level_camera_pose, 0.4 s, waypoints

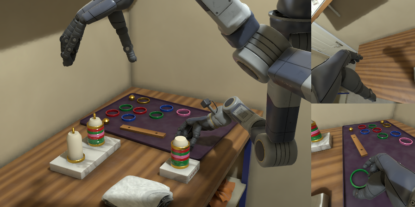R 92 699 1246, -55 79 -27, -45 0 90, 44, tips 15 6 124, 15 87 125, 6 44 74, -10 40 66, -21 39 59. L -106 213 718, 0 100 0, 100 0 1, 96, tips 15 12 123, 21 -106 124, 4 -106 125, -13 -107 122, -28 -104 102. Base. Camera 721, 0 40 92, 100 1 0
R523675562445579473455500590044t500500500i500500500m500500500r500500500l500500500 L474553429500600500600500501096t500500500i500500500m500500500r500500500l500500500 B500500500

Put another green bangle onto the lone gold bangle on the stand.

R523676561445579473456500590040t499504500i500495500m500500499l500500499
